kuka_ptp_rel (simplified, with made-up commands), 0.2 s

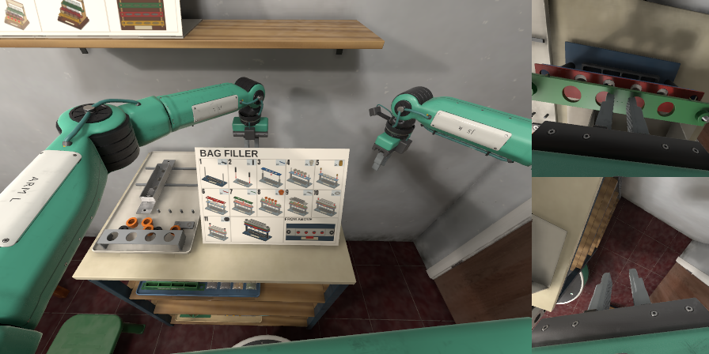R joints 89 61 -93 92 -91 86 -1, 616 -419 158, 1 0 -100, 53 -85 0, 27. L joints 91 4 -100 54 -83 83 43, 729 -8 149, -1 0 -100, -11 -99 0, 19. Torso joints 656. Base. Camera 137 -9 628, 69 -6 -72, -8 -100 0

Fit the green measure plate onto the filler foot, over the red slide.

L: PTP_REL {A1 -0.20, A2 -0.01, A3 -0.07, A4 0.01, A5 -0.10, A6 -0.19, A7 0.03}
L: GRIP(0.1)
